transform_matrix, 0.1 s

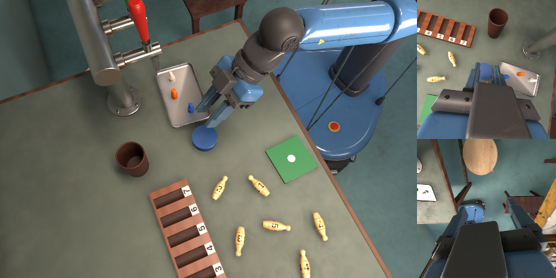R 646 -422 1055, 0 0 -100, 0 -100 0, 94. L 667 86 924, 65 -2 -76, -7 -100 -3, 30. Camera 832 348 1551, -20 -32 -93, -84 54 0
right matrix: 1.000 0.000 -0.001 0.646 0.000 -1.000 0.000 -0.422 -0.001 0.000 -1.000 1.055; gripper: 0.094
left matrix: 0.756 -0.067 0.651 0.667 -0.071 -0.997 -0.021 0.086 0.651 -0.031 -0.758 0.924; gripper: 0.030

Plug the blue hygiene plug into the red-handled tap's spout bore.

right matrix: 1.000 0.000 0.000 0.646 0.000 -1.000 0.000 -0.422 0.000 0.000 -1.000 1.054
left matrix: 0.667 -0.108 0.737 0.651 -0.087 -0.994 -0.067 0.062 0.740 -0.019 -0.672 0.911
